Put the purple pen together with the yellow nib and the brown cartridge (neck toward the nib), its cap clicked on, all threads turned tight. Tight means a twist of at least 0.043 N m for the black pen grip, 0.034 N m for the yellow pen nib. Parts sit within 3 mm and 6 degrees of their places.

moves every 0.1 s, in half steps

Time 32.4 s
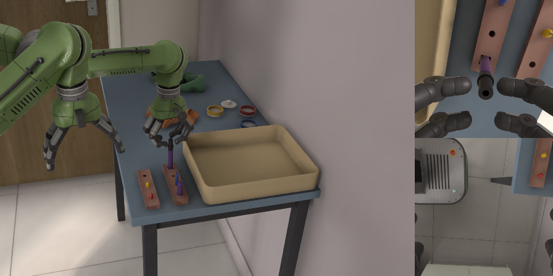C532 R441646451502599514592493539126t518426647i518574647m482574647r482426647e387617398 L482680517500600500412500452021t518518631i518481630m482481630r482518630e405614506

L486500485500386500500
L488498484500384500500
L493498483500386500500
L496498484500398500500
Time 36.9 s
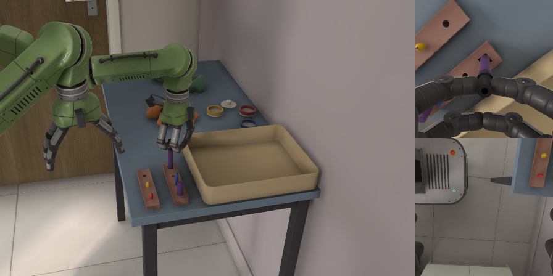C532 R441646451502599514592493539126t518426647i518574647m482574647r482426647e387617398 L487680510500600500552500585007t518511630i518489630m482494629r482506629e410618504

L485500489500614500500
L481500492500614500500
L481500494500610500500t500492495i500513492m500511493r500489493
L484500497500588500500t500497499i500505498m500504498r500496498
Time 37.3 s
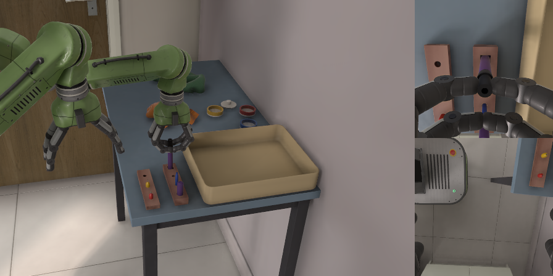C532 R441646451502599514592493539126t518426647i518574647m482574647r482426647e387617398 L484680508500600500597500526007t518511630i518489630m482494629r482506629e407622503

L490500499500564500500t500501500i500499500m500499500r500501500
L494500500500534500500t500501500
L496500501t500502500i500498500m500498500r500502500
L498498501498502499500t500502500i500498500m500498500r500502500
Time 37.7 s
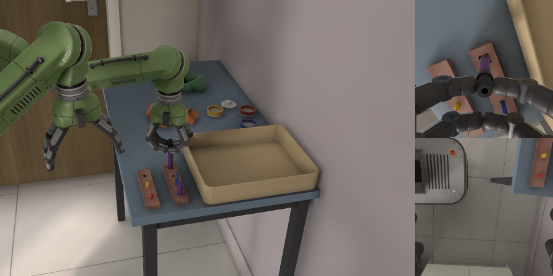C532 R441646451502599514592493539126t518426647i518574647m482574647r482426647e387617398 L483680508500600500599500487010t518513631i518487631m482492630r482507630e406623503

Lt500506500i500494500m500493500r500507500
Lt500506500i500494500m500491501r500510501
Lt500503500i500496500m500492501
hold
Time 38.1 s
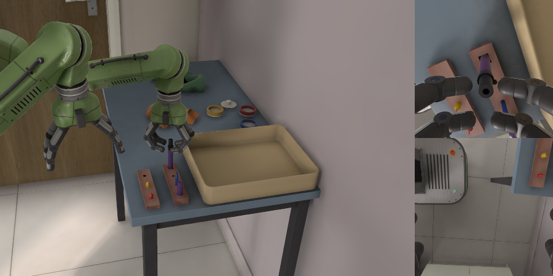C532 R441646451502599514592493539126t518426647i518574647m482574647r482426647e387617398 L483680508500600499599500486022t518519631i518482631m482484630r482516631e406623503

Lt500499500r500503500
Lm500499500
Lr500501500
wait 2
L502498499500476500500
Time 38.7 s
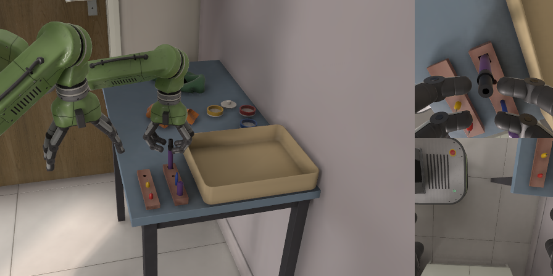C532 R441646451502599514592493539126t518426647i518574647m482574647r482426647e387617398 L483680508500600499599500488021t518518631i518481631m482482631r482519631e406623503

L506498500502448501500
Re500498500 L512498502502418501500e515500500
L515498505500396500500
L514498508500386500500
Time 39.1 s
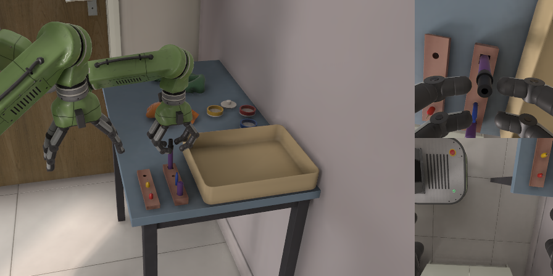C532 R441646451502599514592493539126t518426647i518574647m482574647r482426647e386616398 L486680509500600500585500552021t518518631i518481631m482482631r482519631e409622504

L511498512500386500500
L509498513501386498500
L505498516501386498500
L503498518500386500500
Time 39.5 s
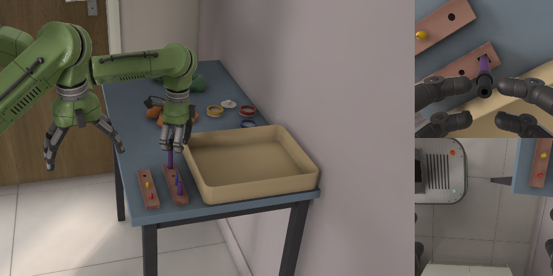C532 R441646451502599514592493539126t518426647i518574647m482574647r482426647e386616398 L488680512500600500526500596021t518518631i518481631m482482631r482519631e411618505

L499498516500386500500
L495500517500384500500
L491500516500384500500
L487498515500386500500
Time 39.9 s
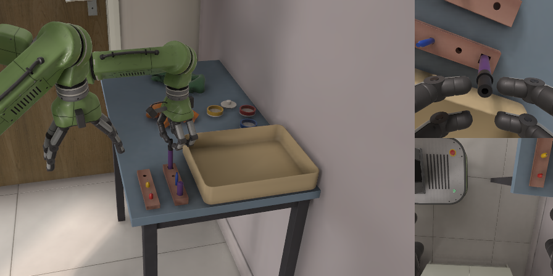C532 R441646451502599514592493539126t518426647i518574647m482574647r482426647e386616398 L488680515500600500443500582021t518518631i518481631m482482631r482519631e411615506

L484498512500386500500
L483498509500386500500
L482500505500386500500
L481500500500386500500
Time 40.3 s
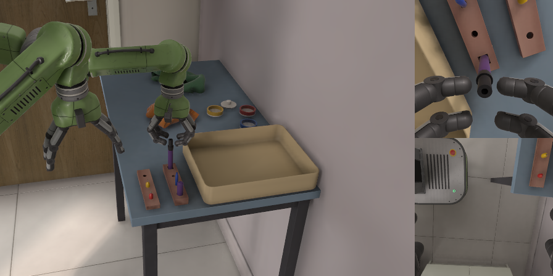C532 R441646451502599514592493539126t518426647i518574647m482574647r482426647e386616398 L484680517500600500400500510021t518518631i518481631m482482631r482519631e408613507

L480498498500384500500
L481498494500384500500
L484498491500386500500
L485498487500386500500
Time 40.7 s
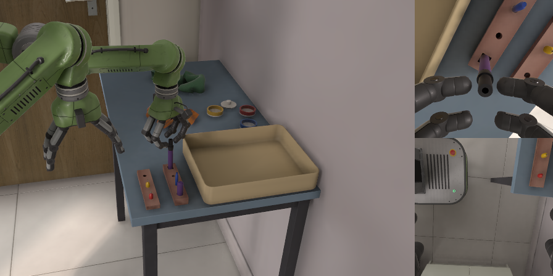C532 R441646451502599514592493539126t518426647i518574647m482574647r482426647e386616398 L481680516500600500429500430021t518518631i518481631m482482631r482519631e404610506

L488500484500386500500
L493500483500386500500
L495498482500390500500
L498498485500408500500
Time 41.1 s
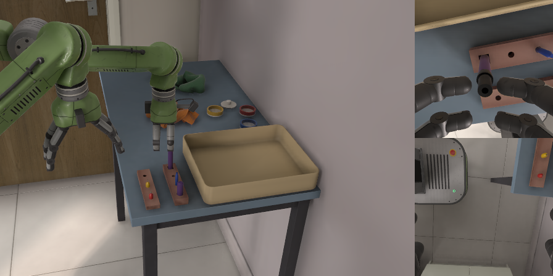C532 R441646451502599514592493539126t518426647i518574647m482574647r482426647e386616398 L479680512500600500515500401021t518518631i518481631m482482631r482519631e403607505

L499498489500434500500
L499498496500466500500
hold
hold
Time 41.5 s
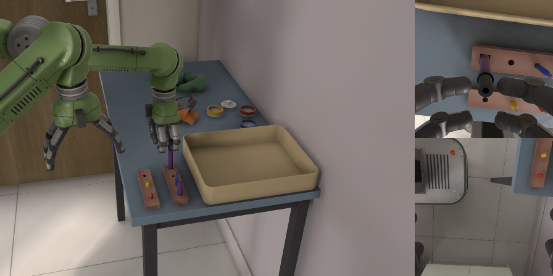C532 R441646451502599514592493539126t518426647i518574647m482574647r482426647e386616398 L479680511500600500536500407021t518518631i518481631m482482631r482519631e403605504

L498498499500500500500
Lt500497500i500503500m500503500r500497500
L498500499t500495500i500505500m500505500r500495500e502506501
Lt500495500i500505500m500505500r500495500e502506501
Lt500496500i500505500m500505500r500495500
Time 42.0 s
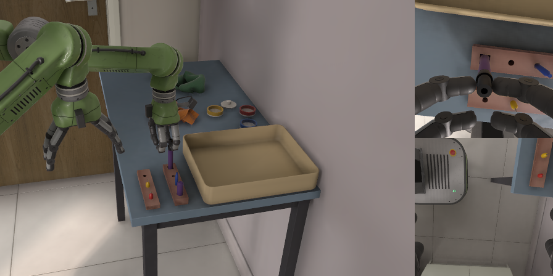C532 R441646451502599514592493539126t518426647i518574647m482574647r482426647e386616398 L479680511500600500536500407012t518513631i518486631m482486631r482514631e403606504

Lt500497500i500505500m500505500r500495500
Lt500502500i500502500m500505500r500495500
Li500500499m500505500r500495500
Lm500505500r500495500
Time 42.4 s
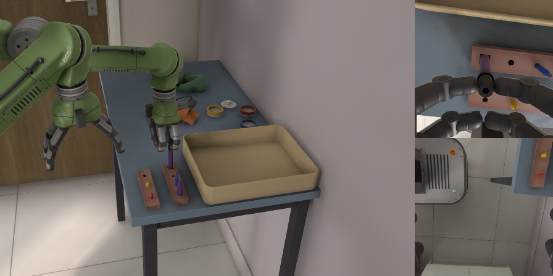C532 R441646451502599514592493539126t518426647i518574647m482574647r482426647e386616398 L479680511500600500536500407011t518515631i518488631m482492631r482509631e403606504

Lt500499499i500502499m500501499r500499499
Lt500492496i500510495m500508494r500492494
Lt500487493i500518490m500515489r500485489
Lt500485491i500521486m500519486r500481486
L498498499500504500500i500521486
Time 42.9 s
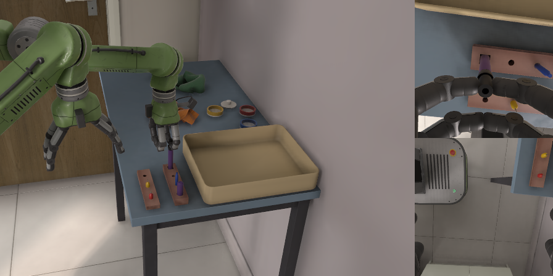C532 R441646451502599514592493539126t518426647i518574647m482574647r482426647e386616398 L479680511500600500536500407007t518512630i518489630m482494629r482506629e403606504

L497498503500522500500t500486491i500522485m500520486r500481486
L498498508500546500500
L498500512500574500500m500519487r500481487
L500498515498594499500
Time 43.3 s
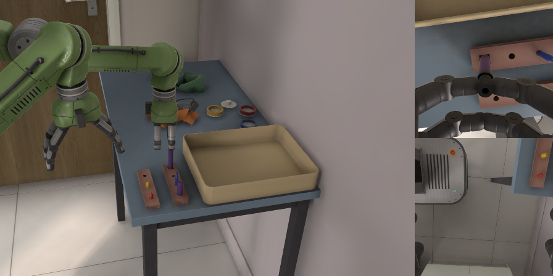C532 R441646451502599514592493539126t518426647i518574647m482574647r482426647e386616398 L479680513500600500503500400007t518512630i518489630m482495629r482506629e403607505

L502498515498602499500
L506498514500606500500
L507500512500606500500
L509500511500606500500
